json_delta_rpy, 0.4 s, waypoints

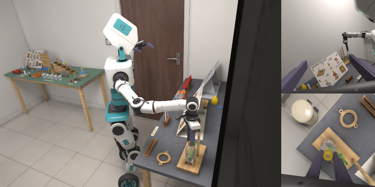R 434 -643 190, -1 -1 -100, -7 100 -1, 29. L 290 254 515, 44 -89 -10, -89 -43 -12, 128. Base. Camera 156 -1478 987, 2 88 -47, 99 -7 -9

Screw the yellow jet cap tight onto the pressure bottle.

{"right": {"position": {"x": 0.2, "y": 0.9, "z": -3.0}, "rotation": {"roll": 0.5, "pitch": 0.0, "yaw": 0.0}, "grip": 0.33}, "left": {"position": {"x": -0.2, "y": 0.3, "z": -0.2}}}
